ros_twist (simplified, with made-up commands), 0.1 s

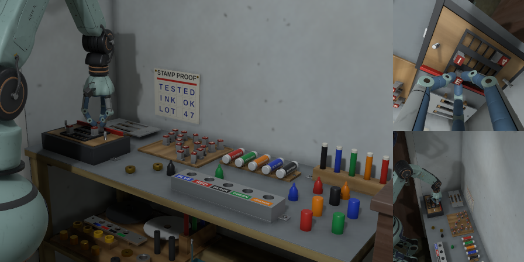R 363 213 90, -2 3 -100, -16 99 4, 13, tips 0 -14 146, 13 7 146, -14 7 146. Base. Camera -409 -1071 517, 65 70 -29, 74 -68 1

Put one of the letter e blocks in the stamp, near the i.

twist: {linear: {x: 0.008, y: -0.002, z: -0.014}, angular: {x: 0.00, y: 0.00, z: 0.00}}
gripper: {position: 0.000}
thumb: {thumb_x: 0.000, thumb_y: 0.000, thumb_z: 0.000}
index: {index_x: 0.000, index_y: 0.000, index_z: 0.000}
middle: {middle_x: 0.000, middle_y: 0.000, middle_z: 0.000}
cmd_vel: {linear: {x: 0.000, y: 0.000}, angular: {z: 0.00}}
